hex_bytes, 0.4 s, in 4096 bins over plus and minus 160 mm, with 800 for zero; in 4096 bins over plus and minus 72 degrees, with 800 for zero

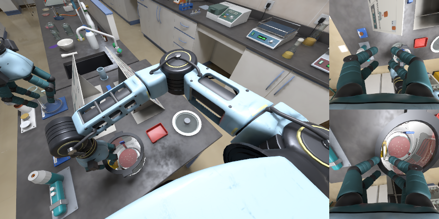R -216 480 113, 0 100 1, 92 -1 40, 17, tips 19 -16 131, 19 17 131, -19 16 131, -19 -15 131. L -354 272 237, 0 100 0, 92 0 39, 26, tips 19 21 131, 19 -21 131, -19 -21 131, -19 21 131. Base. Camera 1542, 0 82 58, 100 0 0

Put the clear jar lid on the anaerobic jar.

7FB7FC7DD800800800D8F8008008008008008008008008008007F2800800800800800800800C5D800800800800800800800800800800800800800800800
